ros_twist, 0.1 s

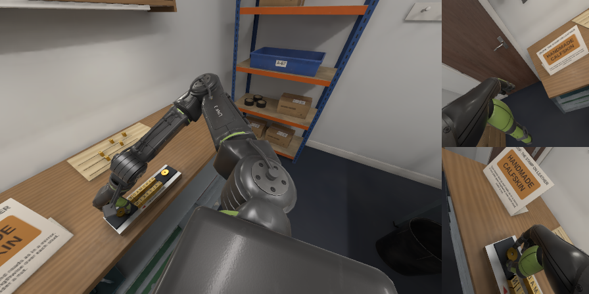R 439 -169 48, -1 0 -100, 90 44 -1, 14, tips 15 26 124, 15 67 126, 6 43 74, -10 40 66, -21 39 59. L 350 352 344, 0 0 -100, -100 0 0, 96, tips 15 12 123, 21 -106 124, 4 -106 125, -13 -107 122, -28 -104 102. Base. Head -70 42. Camera 50 -78 536, 25 -70 -67, -94 -34 0

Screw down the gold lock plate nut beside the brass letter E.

right_twist: {linear: {x: 0.000, y: 0.000, z: 0.000}, angular: {x: 0.00, y: 0.00, z: -0.50}}
right_gripper: {position: 0.011}
right_thumb: {thumb_x: 0.001, thumb_y: -0.014, thumb_z: 0.000}
right_index: {index_x: 0.000, index_y: 0.014, index_z: -0.008}
right_middle: {middle_x: 0.000, middle_y: 0.000, middle_z: 0.000}
right_ring: {ring_x: 0.000, ring_y: 0.000, ring_z: 0.000}
right_little: {little_x: 0.000, little_y: 0.000, little_z: 0.000}
left_twist: {linear: {x: 0.000, y: 0.000, z: 0.000}, angular: {x: 0.00, y: 0.00, z: 0.00}}
left_gripper: {position: 0.096}
left_thumb: {thumb_x: 0.000, thumb_y: 0.000, thumb_z: 0.000}
left_index: {index_x: 0.000, index_y: 0.000, index_z: 0.000}
left_middle: {middle_x: 0.000, middle_y: 0.000, middle_z: 0.000}
left_ring: {ring_x: 0.000, ring_y: 0.000, ring_z: 0.000}
left_little: {little_x: 0.000, little_y: 0.000, little_z: 0.000}
cmd_vel: {linear: {x: 0.000, y: 0.000}, angular: {z: 0.00}}
head: {pan: 0.00, tilt: 0.00}
